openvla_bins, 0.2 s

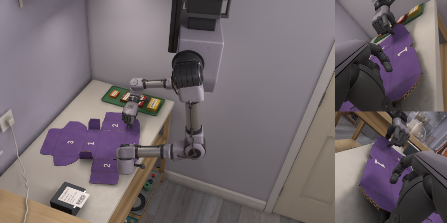R -204 86 1993, -13 93 33, -16 31 -94, 27, tips 16 17 108, 24 76 110, 5 43 74, -11 40 66, -27 37 60. L -209 249 1797, -13 50 86, 12 87 -48, 28, tips 16 -17 109, 24 -76 109, 5 -43 74, -11 -40 66, -27 -38 59. Base. Camera 1380, 7 -77 -64

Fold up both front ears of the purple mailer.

130 130 110 120 120 124 72 128 127 128 128 128 128 128 128 128 128 128 128 128 128 128 130 110 133 137 135 135 73 128 128 128 128 128 128 128 128 128 128 128 128 128 128 128 128 128 128
